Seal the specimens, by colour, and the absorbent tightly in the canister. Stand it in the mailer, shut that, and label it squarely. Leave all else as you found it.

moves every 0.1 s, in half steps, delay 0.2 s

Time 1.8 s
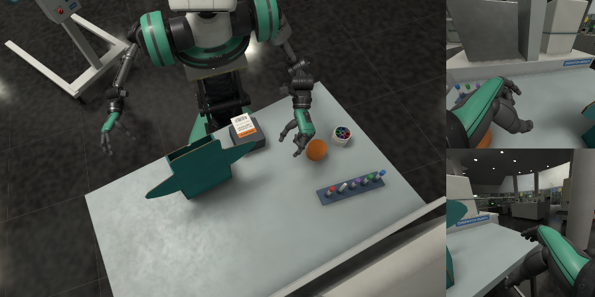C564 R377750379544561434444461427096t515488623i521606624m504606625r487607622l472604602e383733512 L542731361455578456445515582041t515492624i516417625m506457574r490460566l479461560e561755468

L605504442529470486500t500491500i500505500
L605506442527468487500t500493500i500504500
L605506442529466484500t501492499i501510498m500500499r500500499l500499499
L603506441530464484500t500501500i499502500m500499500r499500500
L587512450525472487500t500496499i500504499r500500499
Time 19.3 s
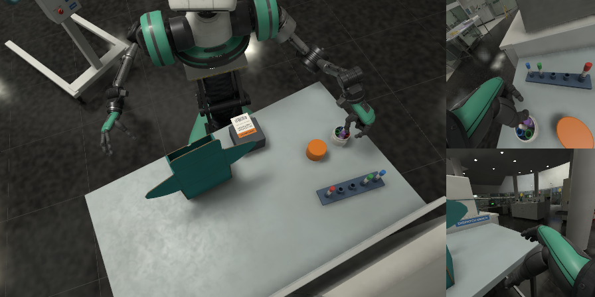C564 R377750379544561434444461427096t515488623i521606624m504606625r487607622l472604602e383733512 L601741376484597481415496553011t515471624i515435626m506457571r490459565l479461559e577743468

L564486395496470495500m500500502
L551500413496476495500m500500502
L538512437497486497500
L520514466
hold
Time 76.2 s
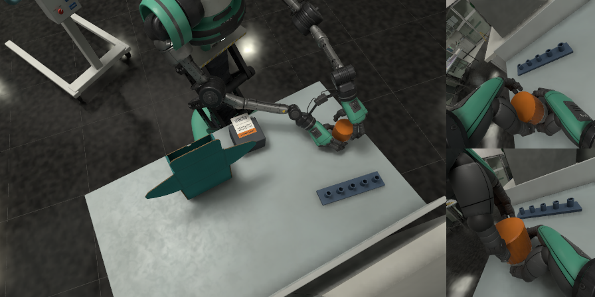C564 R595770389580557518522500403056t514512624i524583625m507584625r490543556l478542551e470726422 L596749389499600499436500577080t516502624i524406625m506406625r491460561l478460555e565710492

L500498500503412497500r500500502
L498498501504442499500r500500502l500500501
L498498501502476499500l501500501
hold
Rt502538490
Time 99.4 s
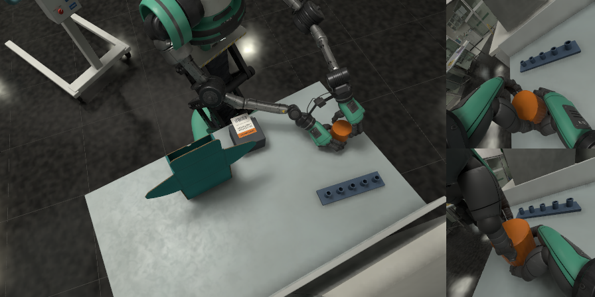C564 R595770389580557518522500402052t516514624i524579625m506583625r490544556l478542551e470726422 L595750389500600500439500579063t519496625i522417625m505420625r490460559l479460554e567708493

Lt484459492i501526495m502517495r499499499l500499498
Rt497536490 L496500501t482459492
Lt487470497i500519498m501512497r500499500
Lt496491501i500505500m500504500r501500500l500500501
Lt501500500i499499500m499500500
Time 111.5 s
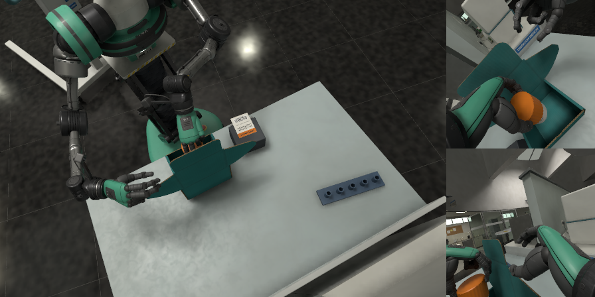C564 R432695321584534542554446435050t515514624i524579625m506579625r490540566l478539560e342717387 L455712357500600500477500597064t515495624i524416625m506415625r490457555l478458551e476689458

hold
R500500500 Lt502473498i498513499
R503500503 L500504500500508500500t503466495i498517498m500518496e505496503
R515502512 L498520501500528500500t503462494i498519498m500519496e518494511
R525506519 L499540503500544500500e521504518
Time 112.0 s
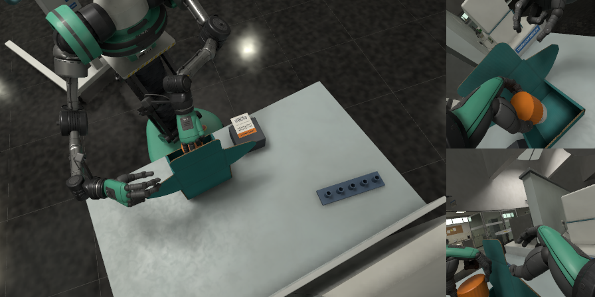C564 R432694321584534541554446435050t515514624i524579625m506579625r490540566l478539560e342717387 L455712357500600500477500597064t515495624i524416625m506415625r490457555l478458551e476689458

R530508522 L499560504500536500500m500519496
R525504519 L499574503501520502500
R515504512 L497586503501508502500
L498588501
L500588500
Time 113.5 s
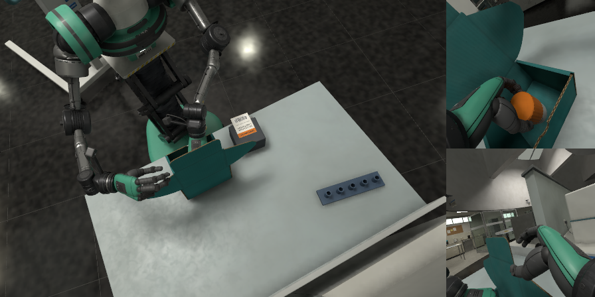C564 R438696326584534542554446435050t515514624i524579625m506579625r490540566l478539560e344720389 L454750357500600500504500600064t516495625i523417626m506415625r490457555l478458551e474703464

hold
R499500498
hold
hold
hold
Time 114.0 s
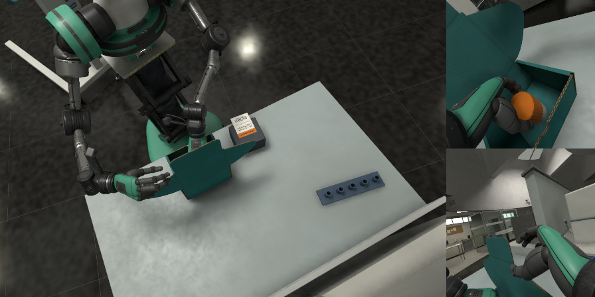C564 R438696326584534542554446435050t515514624i524579625m506579625r490540566l478539560e344720389 L454750357500600500504500600064t515495625i523417626m506415625r490457555l478458551e474703464

hold
hold
hold
R520508508 L500504500
R539514517
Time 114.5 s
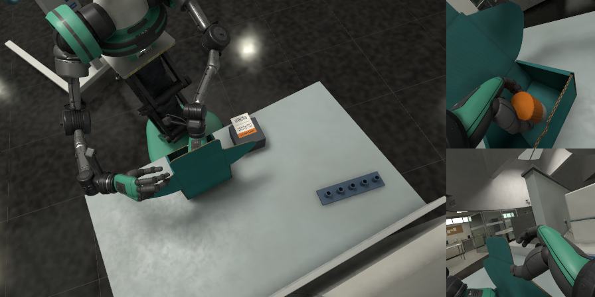C564 R438696326584534542554446435050t515514624i524579625m506579625r490540566l478539560e344720389 L454750357500600500504500600064t515495625i523417626m506415625r490457555l478458551e474703464

R549518522497500497500
R544516519491498492500
R532514515477492480500
R520508508463488470500
R515508506455488464500
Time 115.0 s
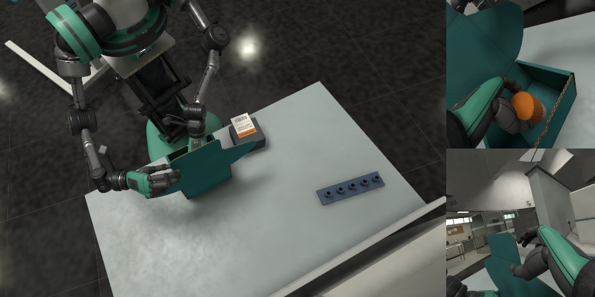C564 R446699329585534541553443437050t515514624i524579625m506579625r490540566l478539560e349722390 L454750357500600500504500600064t515495625i523417626m506415625r490457555l478458551e474703464

R515506508452488463500
R511506509448490464500
R505502509448494469500
R497502511445498474500
R494504513442502477500
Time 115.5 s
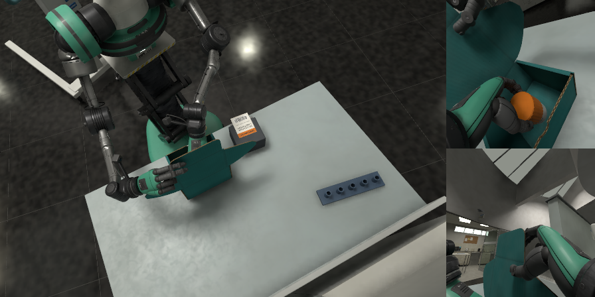C564 R451701332589523539535411471050t515514624i524579625m506579625r490540566l478539560e365722392 L454750357500600500504500600064t515495625i523417626m506415625r490457555l478458551e474703464

R492506513441504480500t497501500 Lt501461494
R491508511440506484500
R491514511439508487500t493500500
R489520512439510488500t492498499
R489528512447510492500t490497499i501498500
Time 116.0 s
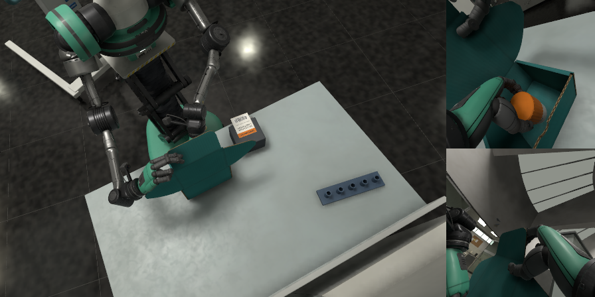C564 R449701335594520526516403519049t520516625i523580625m506579625r490540566l478539560e370719390 L454750357500600500503500600064t515495625i523417626m506415625r490457555l478458551e474703464

R489538512460510494500t490495500i501498501e479514507
R492548509483508499500t491493500
R496550506501504502500t493492500i501496500
R496518501501500502500t495492500
R492478496494498502500t497493500i501494499
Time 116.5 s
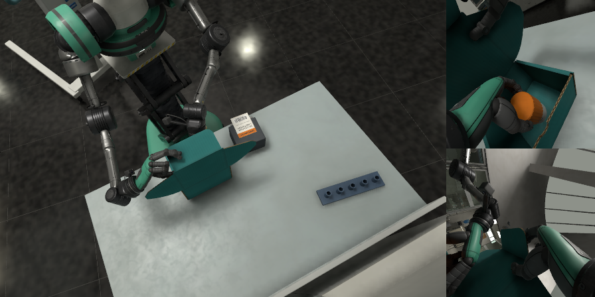C564 R446708337597520511511415552047t514518624i523583626m506579625r490540566l478539560e366722392 L454750357500600500503500600064t515495625i523417626m506415625r490457555l478458551e474703464

R482456485503496503500i500494500
R473456477518494504500t498497500i500495500
R479472482518496503500t501500500i500497500
Rt503508500i500498500m500497500r500501499l501500499
Rt504514499i499496499m500495499r500500497l501500497
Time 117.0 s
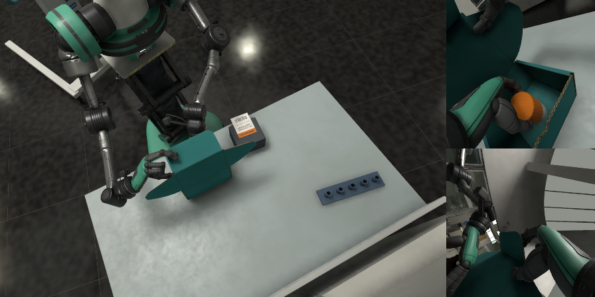C564 R443704336597521514512413547053t511511624i524578626m506579625r490540566l478539560e365721390 L454750357500600500503500600064t514495625i523417626m506415625r490457555l478458551e474703464

Rt503513499m500495499
Rt501497501i500503500m500503501r500500501l500500501
Rt500492501i501505500l500500502
R499498496503498501500i501505501 L501506502t502468496i499514498m500515497
R479488482521496506500i500503500m500502500 Lt501488500i500506500m500506499
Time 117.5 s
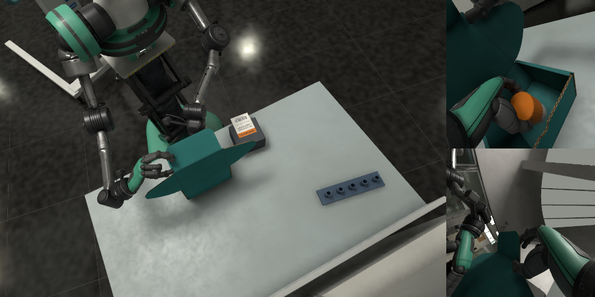C564 R442703335597520516512411544038t515522624i523576625m506575625r490540564l479539558e365720390 L454750357500600500504500600064t514495625i523417626m506415625r490457555l478458551e474703464

R456476464544494511500t499497500 Lt500501500i500499500m500499500
R443472454557492513500t500499500i500499500 Lt500501500i500499500m500499500
R445474455560494516500i500498500 Lt500501500i500498500m500499500
R459476465552508525500 Lt500502500i500498500m500498500
R474478479543522534500e434528522 L500496500t500504500i500494500m500494500r500500501l500500501
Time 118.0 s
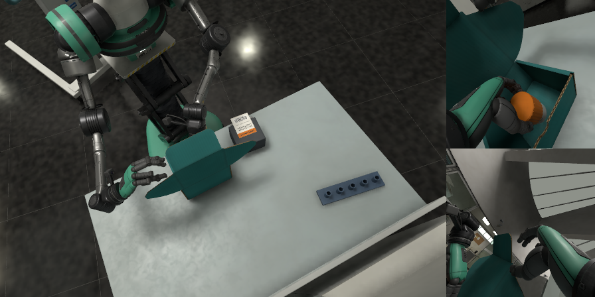C564 R434699329594521525516404521052t515514625i524581625m506580626r490540566l479540559e362718387 L454750357500600500504500600068t514497624i523415625m506413625r490457555l478458551e474703464

R482482489538530538500e421528528 L500462500t500507500i500491500m500491500r500501504l500502504
R485488492538530538500 L500424500t500503500m500494500r500503505l500501503
R487496492538530540500 L500402500r500502506l501502505e520460491
R491504492536530539500 L500404500r500501503l500500503e518458490
R495504497525520523500 L502436499t501499500r500500502l500500503
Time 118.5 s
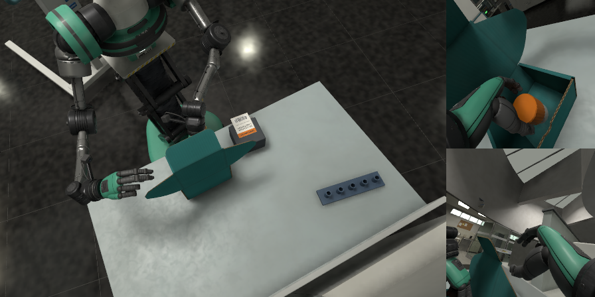C564 R427695323590538521542412477051t515514625i524579625m506580626r490540566l479540559e346722390 L454743357500600500504500600083t514503624i524406626m506405625r490459559l478459554e475701464

R498500501509508510500 L500472500r500500502l500500502
hold
R502500499500500500500 Lr500500502
R500500500503502501500t500502500i500498500m500497500 L505502503t500498500i500502500m500502500r500500502l501501502
R497504497513510515500t500505500i500495500m500495500 L533510529497490509500t500493500i500507500m500508500
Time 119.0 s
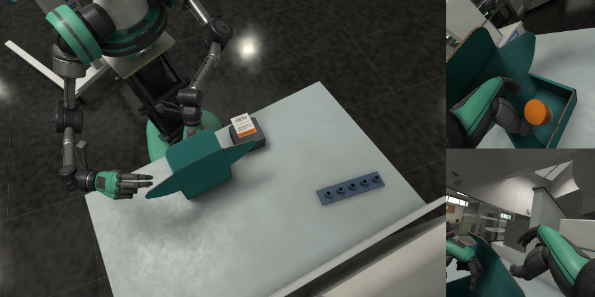C564 R426696322584552517553427456051t515514625i524579625m506580626r490540566l479540559e335720391 L454730357500600500503500600082t515502625i524405626m506405625r490460564l478460558e478695462

R494510496528522529500i500495500m500495500 L566516558494476521500t500489500i500511500m500512500
R497514497536528539500t500505500i500495500m500494500 L592498567492470528500t500489500i500511500m500512500
R499518498537530541500t500504500i500496500 L597470558494472525500t500489500i500511500m500512500
R498520494539530542500t500503499m500498499 L595446546495476523500t500490500i500512500m500512500
R495522491538530540500t501514497i499493499m500493498r500500498l500500498 L592434535494478521500t500490500i500507500m500505500
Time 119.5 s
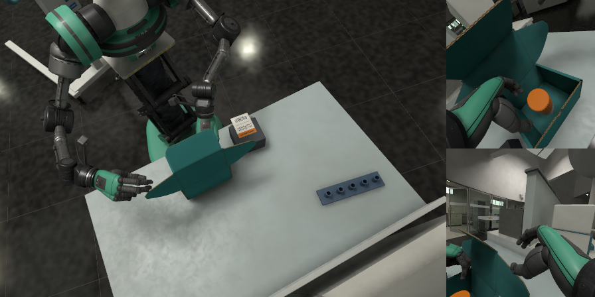C564 R425698321576563516558446439040t515519625i524574625m506574626r490540566l479540559e327713389 L465731366488599496490503599060t515491625i524416626m506416625r490460566l479461560e486701474

R494522489538530540500t500502500i500499500m500499500r500500501l500499500 L590428529496480520500t500497500i500505500m500505500e533476537
R497522491536530539500t499498501i500501500m500501501r500500501 L591428527496480520500t500497500i500503500
R498512494524520528500 L593430514494476525500m500502500
R499504498510508511500 L592438493491474530500t500487497i500507498m500506498r500499499l500500498
Rt500499500 L573460453490478533500t500498500i500501500m500501500r500500501l500500499
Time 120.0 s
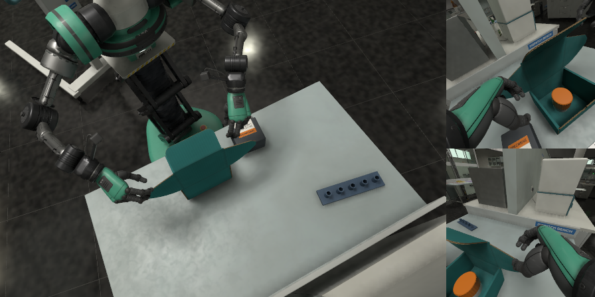C564 R423705319555580523549492413030t515525624i523570625m506570625r490540566l478539559e324698381 L489714375471595487470504595038t515481625i524428626m506428625r490460566l479461560e496698486

L547484419488482533500i500499500m500499500r500500501
L522500432490488522500i500497501m500497501l500500501
hold
L501500496498498501500
hold
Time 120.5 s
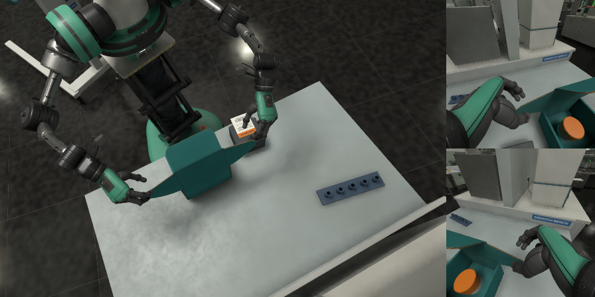C564 R423706319552582525546498411034t515522624i523571625m506571626r490540566l478539559e325697380 L504705364450582472453501588033t515477625i524429625m506429625r490460566l479461559e493692476

hold
hold
hold
hold
L498500501
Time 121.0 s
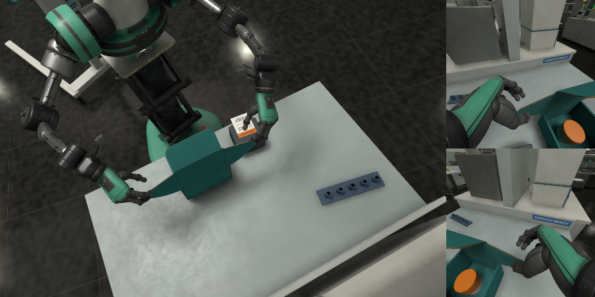C564 R423706319552582525546498411034t515522624i523571625m506571626r490540566l478539559e325697380 L504705363450582471452502588034t515478625i524429626m506429625r490460566l479461560e492692476

L498500501
hold
hold
R507516502503500501500t500505500i500495500m500494500 L492514488503500501500t500493500i500506500m500505500
R516532505504502501500 L487530479
R521536506503502501500t500505500i500495500m500494500 L482536478503498501500t500494500i500506500m500505500
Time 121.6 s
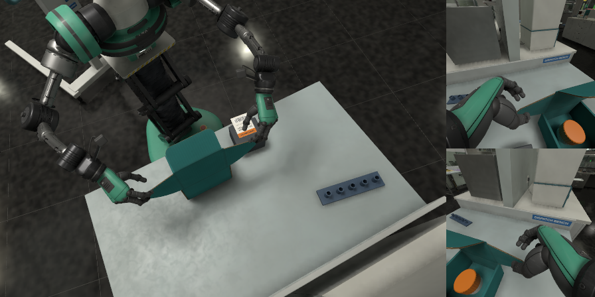C564 R423706319552582525546498411033t515522624i523571625m506571626r490540566l478539559e325697380 L504706363450582471452502588034t515478625i524429626m506429625r490460566l479461560e492692476

R517530507t500505500i500495500m500494500 L484532484t500495500i500506500m500505500
R516526510t500504500i500495500m500494500 L482526489t500495500i500506500m500505500
R516524510t500504500i500495500m500494500 L483524493t500495500i500506500m500505500
R511514507t500504500i500495500m500494500 L490516495t500495500i500506500m500505500
Rt500505500i500495500m500494500 L496506499t500495500i500506500m500505500
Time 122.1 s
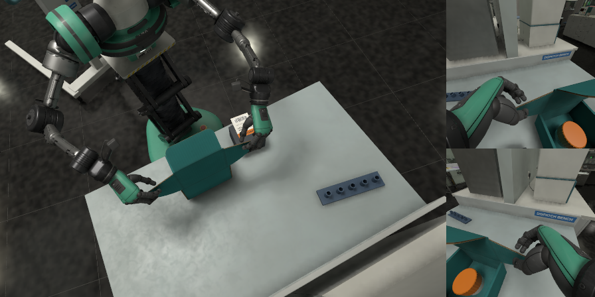C564 R428715321551582526546500411016t515530624i523562625m506560626r490540566l478539559e327701380 L500714358450582472451500587014t515468625i524439626m506438625r490460566l479461560e489694473

Rt500505500i500495500m500494499 Lt499495500i500506500m500505500
Rt500505500i500495500m500495499 Lt499494500i500506500m500505500
Rt500505500i500495500 Lt500494500m500505500
Rt500501500i500497500m500499500 Lt500497499m500501500
Rt501509496i499497498m500496497r500500499l501501499 Lt501489495i498507497m500504497r500500498l500500499
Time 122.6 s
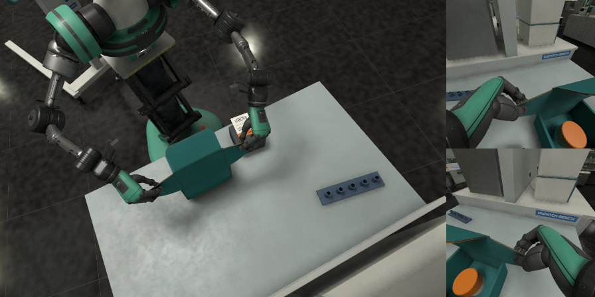C564 R429716321551582526546500411002t515537625i524555626m506553626r490540566l478539559e328702380 L499715358450582472451500587001t515461625i524447627m506445626r490460566l479461560e488695473

R499500503502502499500t502517493i498494496m500491495r500500497l501501498 L498500501501498502500t502480491i497511495m499507495r500500497l501500497
R497500516507520502500t502522491i498491496m499489494l501501497 L489500510506480504500t503475489i496513494m499510494
R495498531514538504500r500500497 L476498523511462507500r500500497l501499497
R495496544516548505500r500500497l501500498 L466498530514452510500r500500497e516518535
R499498547518550503500i498493497m499488494r500500497l500500498 L463498527513450515500m500509496r500500497l500500498
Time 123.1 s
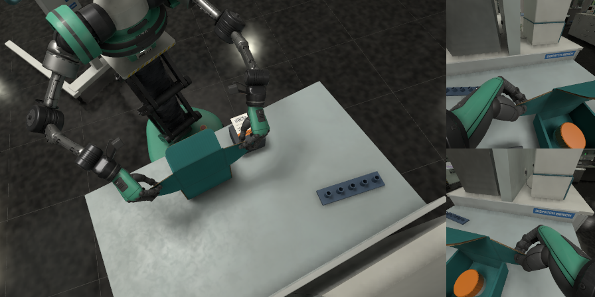C564 R428716323553582524537503407000t515539624i523552624m506552625r490540563l479540557e327701381 L498716359451582470443497582000t514460624i524448626m506446624r490460564l479461557e489696474

R505498547519550500500t504520492r500500497l500500498 L458500520512450517500r500500497l500500498
R509500546520550498500e512510498 L454502515510452518500
R510500543520550496500i499491496m502491495r500501497l500501498 L456502513508452516500i497514494r500499497l500499498
R514502542519550494500 L455504511506452517500
R518502541520550491500 L454504507504450520500
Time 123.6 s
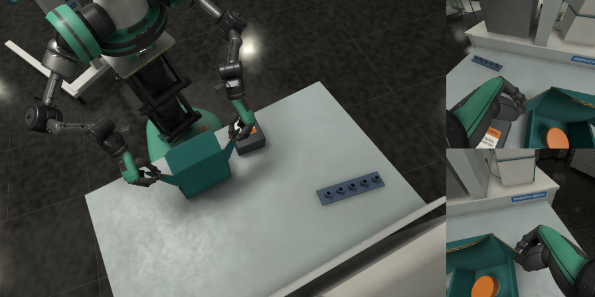C564 R428716333560579511494519402000t515538624i522552625m503550624r490540560l479540554e325702382 L490715365457579457415481549000t515460624i523447626m507447624r491460559l479460554e491700480

R521502539518550490500t501522491r500501498l500501498 L453504503502450520500m499507497r499499498l500499498
R525500536517548488500 L453504499501452521500
R528500535515548487500 L453506497498452520500e469508470
R535500535514548485500i497492496r500502499 L453506490497450518500i497513495r500498499
R536502532511548484500 L454506488495452516500
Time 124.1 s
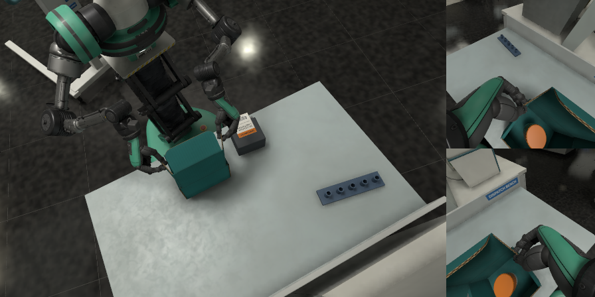C564 R432716341567574493454534418000t516537624i524553625m504553625r490541556l478542551e335708382 L480715366468573440407465508000t515461625i523447626m507446624r490459556l478458551e485705476

R526506529504538486500 L460510494493462511500
R512512530498526488500e518518511 L468518506491474503500
R500522532492514488500e486516515 L472526518487486498500
R492530534487506487500 L475536525484494497500
R489538535485500486500t502525490i499492498 L478544528482500496500t505474489i498514494m498511495
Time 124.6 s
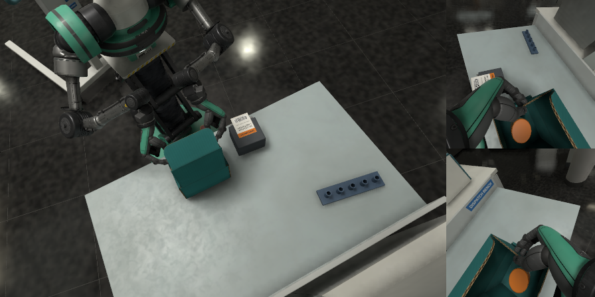C564 R436718347567568470432541440003t515535625i522553624m504554625r490543556l478542551e348715384 L473717366488568427412459477001t514462625i522447626m507444625r490457556l478458551e478707470

R489546535483496487500 L478552530481504494500
R487552530484492489500 L483556527483508493500
R489556525484488490500e437510533 L486560521485512492500e513532559
R491558518484486490500t505524490i499493497m501486493e442514540 L489560516485514492500t508474490i497512496e513526559
R492554515487486492500e449516544 L492558513485514492500e509522554
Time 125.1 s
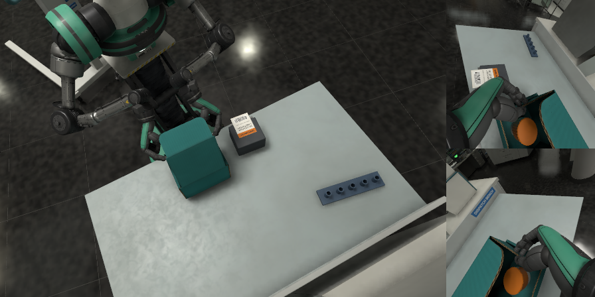C564 R432727355572556459434536434002t512536624i523552625m505554626r490543556l478542551e336719390 L470726374494555417409463482000t512461624i524448626m505444625r490457556l478458551e478718482

R497536509492490494500e468510530 L494540506
L494520502498508501500t508474489i495513494
L495510497
Rt505525490
Rt505522492i498494498m495487494 Lt506480492i497510496m500508496
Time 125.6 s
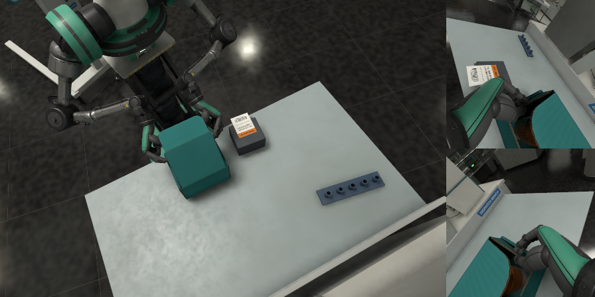C564 R430735357577549458439532427003t514536624i524553625m510555626r490543556l478542551e327722397 L469734377492548412406468491001t513462625i525447626m505445625r490457556l478458551e480722492

Rt505518493i499496498m496488494 Lt502493498i499504499m500503499
Rt505515495i499497499m497489495 Lt500501500i500499500m500499500
Rt505513496i499498499m499491496 Lt500501500i500499500m500498500
Rt504512496 Lt500501500i500498500m500497500
Rt504511497i499499500 Lt500501500i500498500m500497501
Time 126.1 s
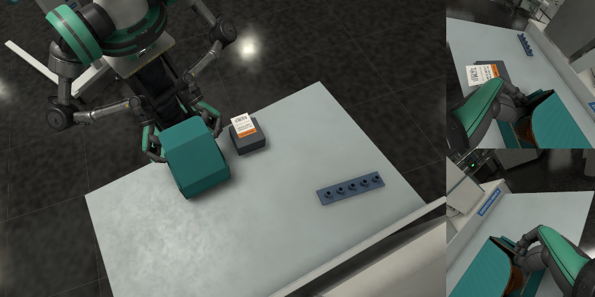C564 R430735357577548458440532427003t515536624i524554625m507555626r490543556l478542551e327722397 L468735377491548413406467492005t513464625i525446626m505444625r490457556l478458551e480722492

Rt504510497i500499500m499492497 Lt500504499i499494499m500494500r500501501l500501501
Rr499500501 Lt501509499i500488499m500490500r500501502
Rt503509498l501500501 L502500499t502513499i499481498m500486499r500502506l501502505
Rm499493497r500499501 Lt502515500i498480498m501483500r500501504l501501504
Rt502509498r500499501 Lt501516500i499484499m501482500r500501507
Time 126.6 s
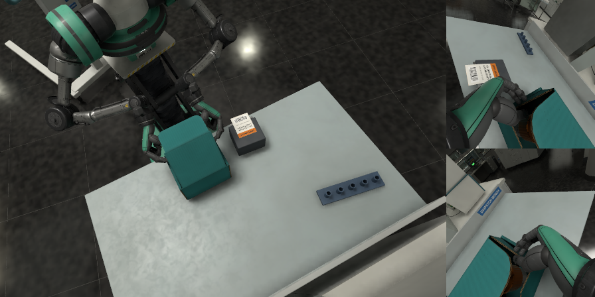C564 R430735357577549459440533427004t516535625i524554625m506555626r490543556l478542551e327722397 L468735376490549413406467492021t514471624i525436626m505435625r490458557l478459552e480722492

Rl500499501 Lt500517500i500486501m501482500l500500502
Rr500500501 Lt500518500i500486501m500483500r500501503
Lt500518500i500485501m500483500r500500502l500500502
Lt500517499i500487500m500484500l500500502
Rl501500501 Lt500512498i500491499
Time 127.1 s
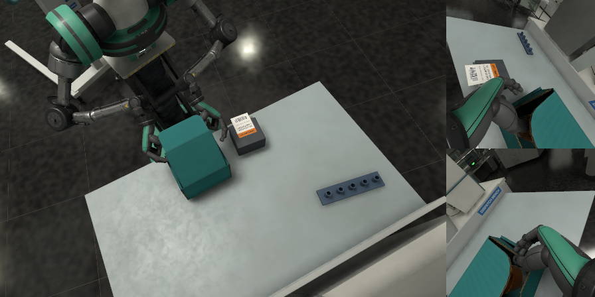C564 R430735357577549459441533426004t516535625i524554625m506555626r490542558l478541552e327721397 L468735376490549413406467492075t515497625i524408625m506407625r490460565l478461557e480722492

Rt501508498 Li500494499l500500502
Li500496499
Ll501500501
hold
hold
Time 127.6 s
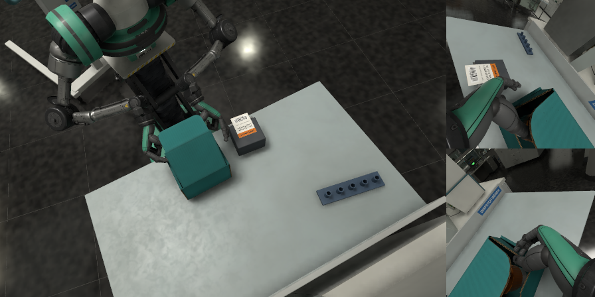C564 R430736357577549459441533426004t516535625i524554625m506555626r490542558l479541553e327721397 L468735376490549413406467492096t515512623i524394624m507394625r490460566l478461559e480722492

hold
hold
hold
hold
hold
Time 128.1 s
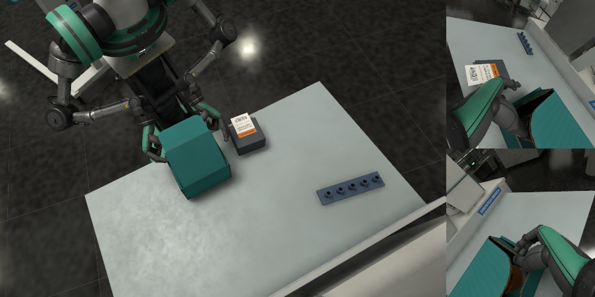C564 R430736357577549459441533426004t516535625i524554625m506555626r490542558l479541553e327721397 L468735376490549413406467492096t515512623i524394624m507394625r490459566l479461560e480722492

L503500501
L503498501
L501498504
L501496508
L499496517
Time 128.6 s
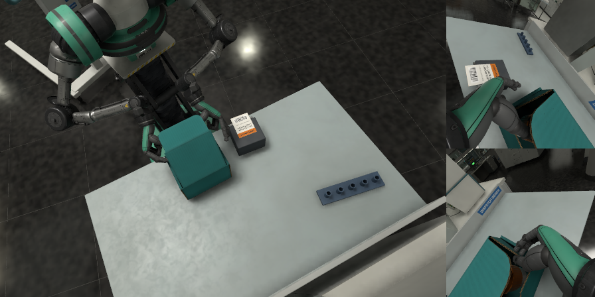C564 R430736357577549459441533426004t516535625i524554625m506555626r490542558l479541553e327721397 L469735377490549413406467492096t515512623i524394624m507394625r490459566l479461560e481722493

L502492531500504500500
L514488542500510500500
L548490537500524500500e550472570
L581492522501540502500
L604488502501554502500
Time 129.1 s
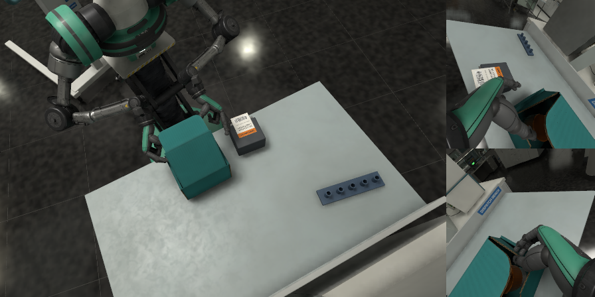C564 R430736357577549459441533426004t516535625i524554625m506554626r490542558l479541553e327721397 L470733384485549414406467497096t515512623i524394624m507394625r490460566l479461560e483722499

Rt500509497 L604476483501558497500
L569436460508550480500
L523400442513540462500e535422434
L484384434516536453500e521424411
L469390437513534451500e508428409
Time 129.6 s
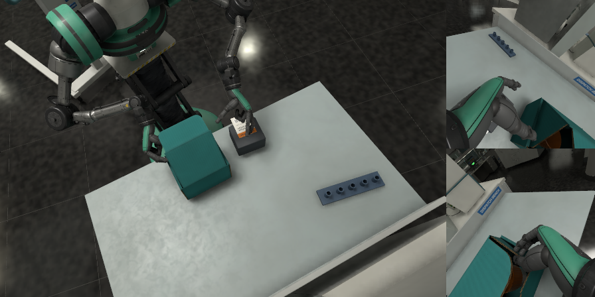C564 R430736357577549459441533427004t515535625i524554625m506555626r490542558l479541553e327721397 L490725381455555430411474536096t515512623i524394624m507393625r490459566l479461560e498706509

L446408440510534454500e495440413
L427430440506532456500e484448415
L413454440504536454500e476458420
L405470443503538451500e469462426
L396482442503540451500e460464425
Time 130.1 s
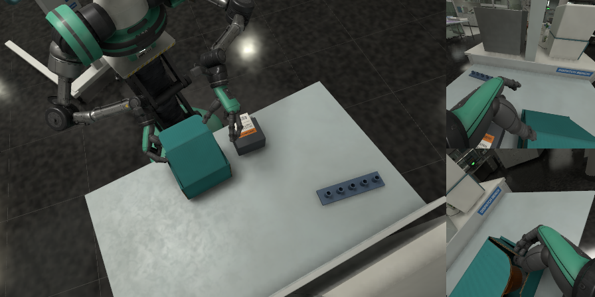C564 R430736357577549459441533427004t515535625i524554625m506554626r490542558l479541553e327721397 L477702365465578449421505561096t515512623i524394624m507393625r490459566l479461560e499689487

L389488440503540451500e451464421
L385492439503540451500e439464419
L393492443502538455500e439462430
R500500500 L431494464499524471500e458476457
L475498487
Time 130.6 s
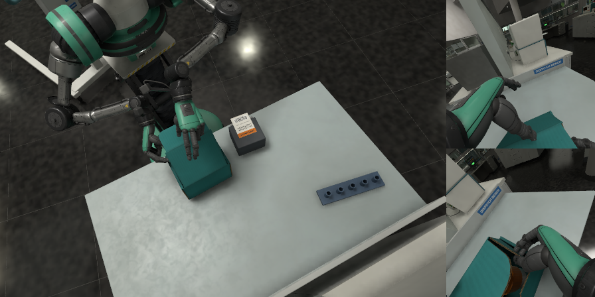C564 R430736357577549459441533427004t515536625i524554625m506554626r490542558l479541553e327722397 L450699350487591461457530585096t515512623i524394624m507393625r490459566l479461560e488679466

hold
L503500503501500502500
hold
hold
hold
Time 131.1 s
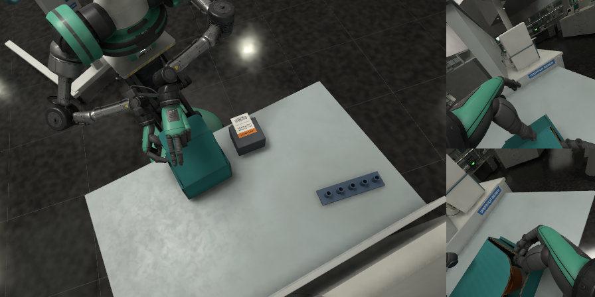C564 R430736357577549459441533426004t515536625i524554625m506554626r490542558l479541553e327721397 L445699347493592461466534588096t515512623i524394624m507393625r490459566l479461560e483676461

hold
L503500501
hold
L503498501
hold
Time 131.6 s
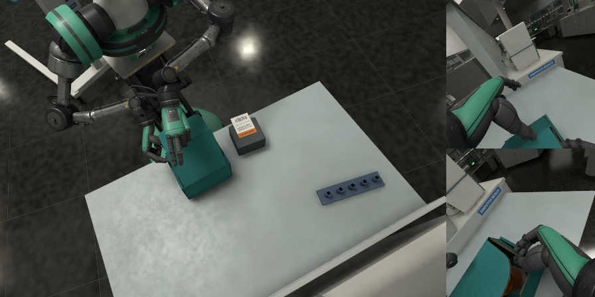C564 R430736357577549459441533427004t515536625i524554625m506554626r490542558l479541553e327721397 L445699347492592462466534588096t515512623i524394624m507393625r490459566l479461560e483676461

hold
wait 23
Rt501506499m500495498e500504506 L503500501500494500500
R500500500t500502499i500499500m500498499e499510511 L508498504500490500500
R497500499t500499500i500501500m500501500e499512515
Rt500499500i500502500m500502500e499512515
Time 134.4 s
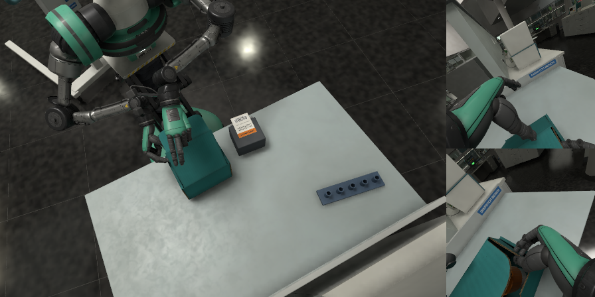C564 R430736357577549459441533426004t515535625i524554625m506554626r490542558l479541553e327722398 L445698347493592461463534587096t515512623i524394624m507393625r490459566l479461560e483676461

R498498501t500498500i500503500m500502500
R496498501t500498500i500503500m500503500e501510515
R493496504t500495500i500506500m500507500r500499501l500500501e498512520
R489496510t500490500i500511500m500514499r500500503l500500503e492512521
R473490515500496500500t500486500i500515500m500519498r500501504e471502526
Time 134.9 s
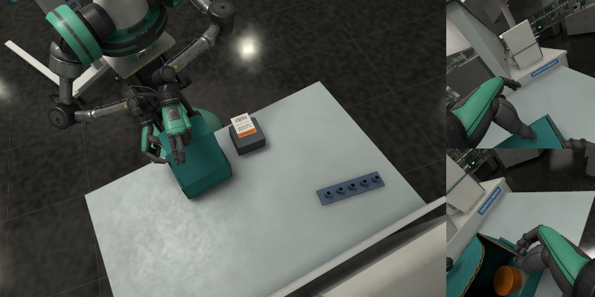C564 R429736357578549460441533426010t515532625i524557625m506558626r490542558l479541553e326724401 L446698347494592461462534586096t515512623i524394624m507393625r490459566l479461560e483676461

R456490513500490500500t500484499i500517500m500517499r500501503l500500503e442486530
R439490482500476500500t500483499i500518500m500515500r500500502e403438511
R431494445501462502500t500482500i500518500m500514501r500500502l500500502e379388490
R438490415499448503500t500485500i500516500m500514500r500499501
R456486405499440503500t500491500m500509500r500499501
